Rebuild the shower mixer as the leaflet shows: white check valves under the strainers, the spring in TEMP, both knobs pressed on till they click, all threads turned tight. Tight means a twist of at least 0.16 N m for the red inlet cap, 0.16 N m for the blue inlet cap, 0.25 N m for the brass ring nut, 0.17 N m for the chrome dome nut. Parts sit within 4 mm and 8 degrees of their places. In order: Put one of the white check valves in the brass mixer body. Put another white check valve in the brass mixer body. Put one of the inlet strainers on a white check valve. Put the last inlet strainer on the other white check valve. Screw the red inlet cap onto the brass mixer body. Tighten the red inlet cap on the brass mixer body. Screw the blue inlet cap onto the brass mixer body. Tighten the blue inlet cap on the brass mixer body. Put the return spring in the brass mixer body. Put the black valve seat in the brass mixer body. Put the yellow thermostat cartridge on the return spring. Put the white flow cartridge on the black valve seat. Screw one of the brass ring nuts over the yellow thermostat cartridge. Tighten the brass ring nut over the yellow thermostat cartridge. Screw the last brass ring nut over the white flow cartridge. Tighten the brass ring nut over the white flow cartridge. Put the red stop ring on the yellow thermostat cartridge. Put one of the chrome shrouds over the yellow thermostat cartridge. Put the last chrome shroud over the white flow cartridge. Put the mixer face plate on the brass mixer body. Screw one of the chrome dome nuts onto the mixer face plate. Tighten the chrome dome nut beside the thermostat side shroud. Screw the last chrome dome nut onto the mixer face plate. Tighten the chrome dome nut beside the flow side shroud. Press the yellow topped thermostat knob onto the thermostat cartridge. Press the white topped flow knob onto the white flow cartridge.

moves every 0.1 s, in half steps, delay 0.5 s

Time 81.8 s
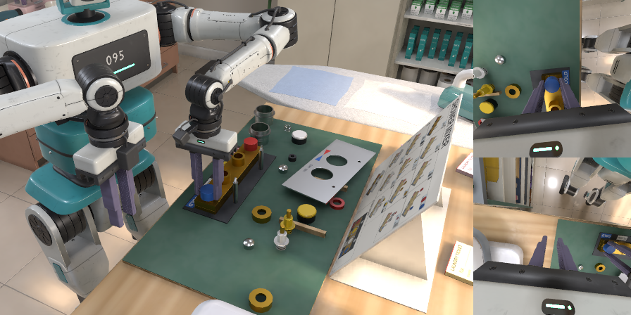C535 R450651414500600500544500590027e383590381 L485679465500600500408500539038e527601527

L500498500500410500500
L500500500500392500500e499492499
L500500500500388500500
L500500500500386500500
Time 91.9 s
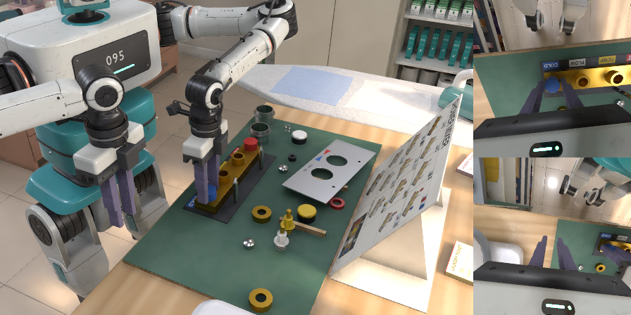C535 R450651414500600500544500590027e383590381 L485679465500600500539500592045e526595526

hold
L500500500500508500500
L500500500500548500500e500500500
L500500500500590500500
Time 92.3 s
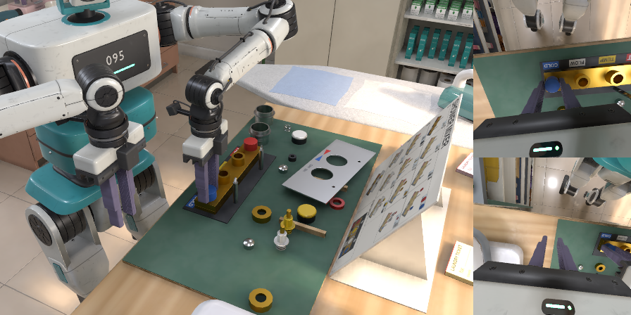C535 R450651414500600500544500590027e383590381 L485679465500600500540500592037e526595527

L500500500500608500500e500502500
L500500500500612500500
L500500500500614500500
L500500500500614500500
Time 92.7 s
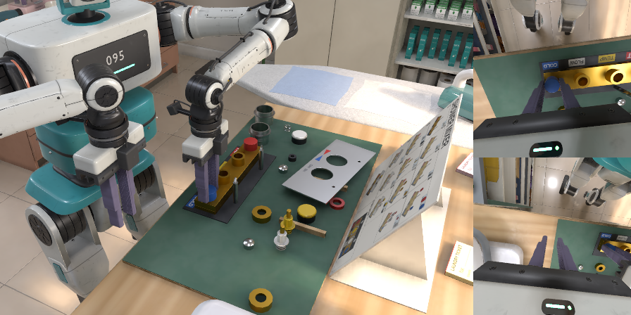C535 R450651414500600500544500590027e383590381 L485679465500600500553500585037e526595527

L500500500500612500500e498504496
L500500500500612500500
L499500499500614500500
L499500499500614500500e498502496
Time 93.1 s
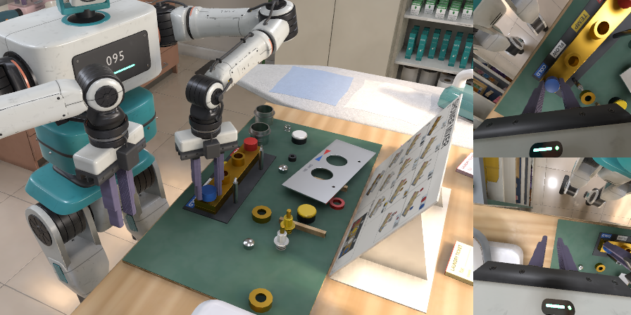C535 R450651414500600500544500590027e383590381 L485679465500600500599500517037e526597527

L499500499500612500500
L500500500500612500500
L500500500500614500500e500502500
L499500499500614500500
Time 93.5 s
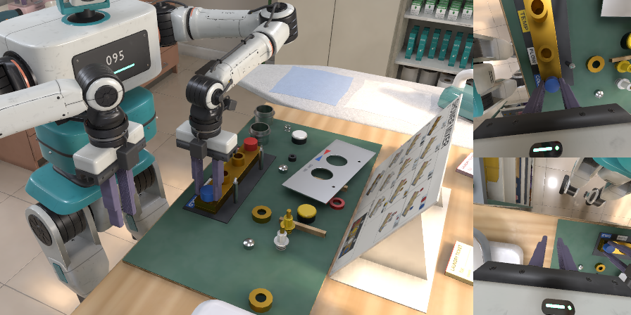C535 R450651414500600500544500590027e383590381 L485679465500600500577500436037e527598527

L499500499500612500500
L499500499500612500500e501502501
L500500500500612500500
L500500500500614500500
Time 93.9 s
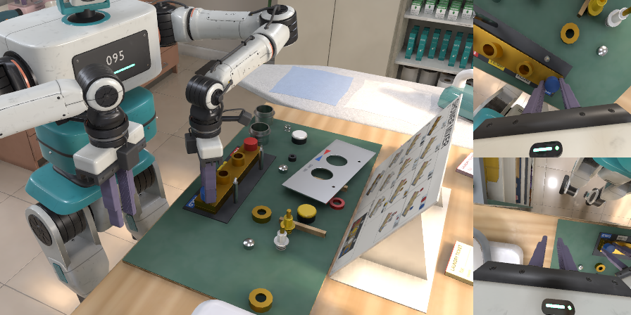C535 R450651414500600500544500590027e383590381 L486679465500600500502500400037e527599527

L500500500500614500500e500500500
L500500500500612500500
L500500500500612500500
L500500500500606500500
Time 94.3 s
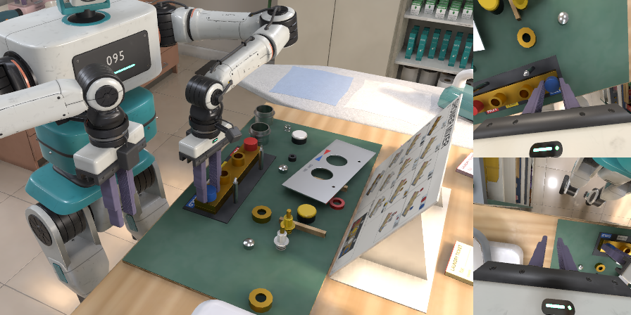C535 R450651414500600500544500590027e383590381 L485679465500600500426500433037e527600527

L500500500500566500500
hold
hold
L500498500500500500500
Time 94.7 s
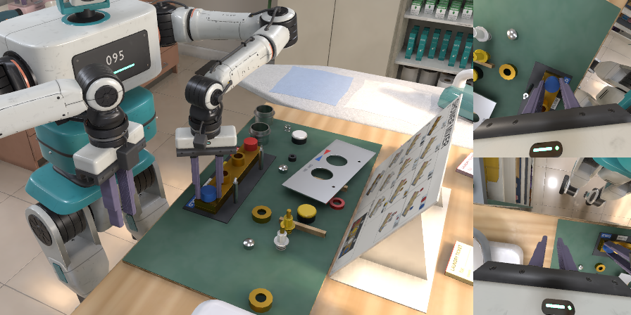C535 R450651414500600500544500590027e383590381 L485679465500600500401500512037e527601527

hold
L500498500500500500510
L500498500500500500508
hold
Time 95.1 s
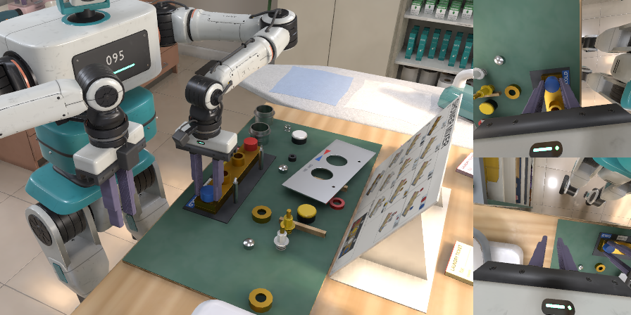C535 R450651414500600500544500590027e383590381 L485679465500600500409500540037e527602527

hold
L500500500500492500500e499490499
L500502500500452500500
L500502500500410500500
L500500500500392500500
L500500500500388500500e500494500
L500500500500388500500
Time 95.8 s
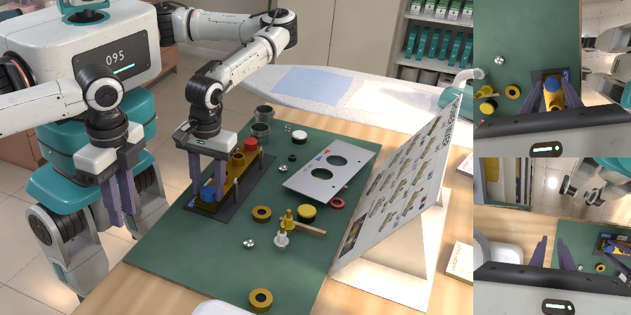C535 R450651414500600500544500590027e383590381 L485679465500600500408500538045e527601527

L500500500500388500500
L500500500500388500500e499494499
L500500500500388500500
L500500500500386500500
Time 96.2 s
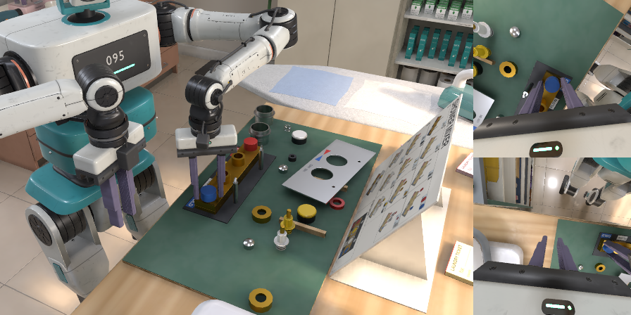C535 R450651414500600500544500590027e383590381 L486679465500600500407500464045e527600527

L500500500500386500500
L500500500500388500500e499492499
L500500500500388500500
L500500500500388500500
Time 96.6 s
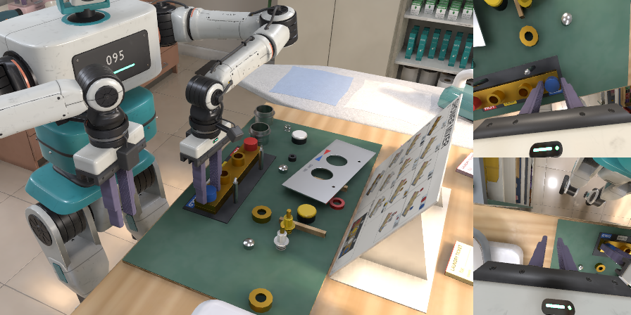C535 R450651414500600500544500590027e383590381 L485679465500600500465500406045e527599527

L499500501500388500500e499494499
L500500500500388500500
L500500500500388500500
L500500500501388501500e499492499
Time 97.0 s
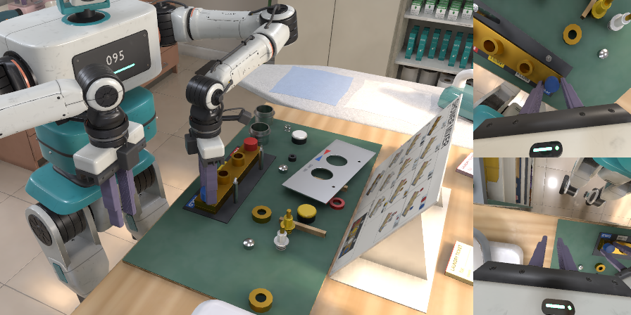C535 R450651414500600500544500590027e383590381 L486679465500600500549500413045e527598527

L500500500501388501500
L500498500500386500500
L500500500500386500500e497490497
L500500500500388500500
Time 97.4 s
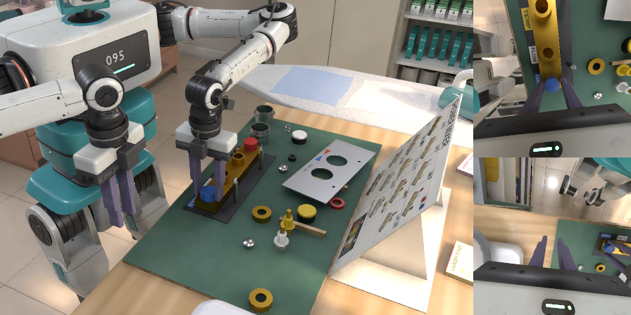C535 R450651414500600500544500590027e383590381 L485679465500600500598500479045e526598527

L499500499500396500500
L500500500500436500500
L500500500500478500500
hold
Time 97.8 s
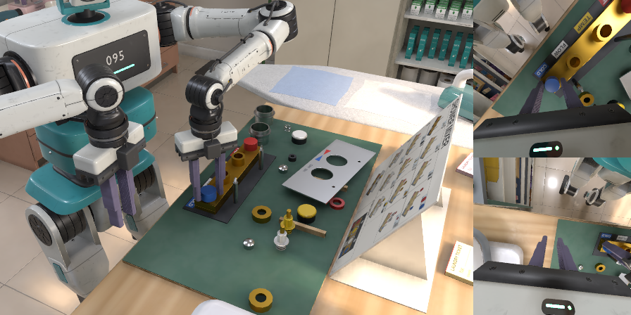C535 R450651414500600500544500590027e383590381 L486679465500600500579500561045e526596526

hold
L500500500500500500460
L500500500500500500460
L500500500500500500460
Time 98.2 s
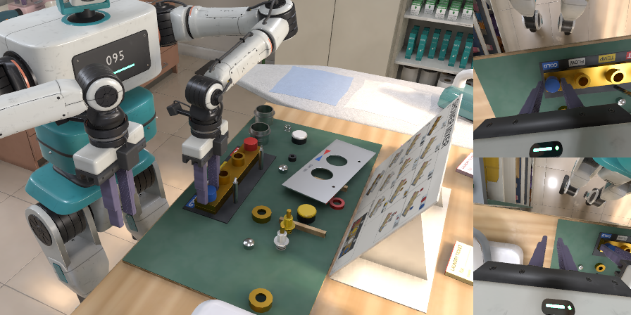C535 R450651414500600500544500590027e383590381 L485679465500600500540500592045e526595526

hold
L500500500500500500463
hold
L500500500500508500500
L500500500500546500500
L500500500500588500500
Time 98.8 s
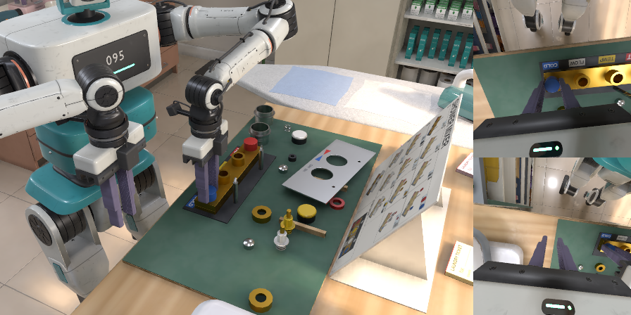C535 R450651414500600500544500590027e383590381 L485679465500600500540500592037e526595526

L500500500500606500500e500502500
L500500500500608500500
L500500500500608500500
L500500500500608500500e501504501
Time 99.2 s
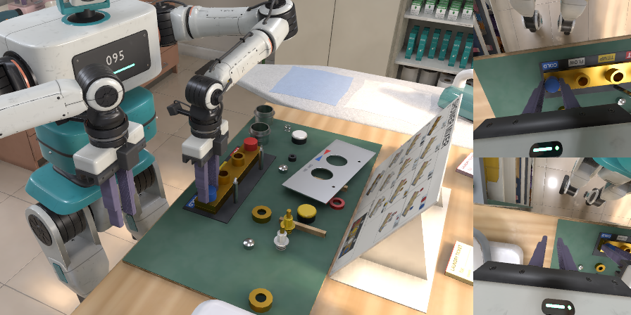C535 R450651414500600500544500590027e383590381 L485679465500600500553500585037e526596526

L500500500500610500500
L500500500500610500500
L500500500500608500500e500504500
L499500499500608500500
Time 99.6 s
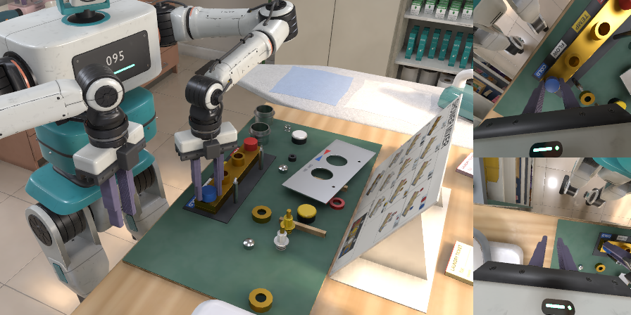C535 R450651414500600500544500590027e383590381 L485679465500600500598500519037e526597527

L499500499500610500500
L500500500500610500500e500500500
L500500500500608500500
L500500500500608500500
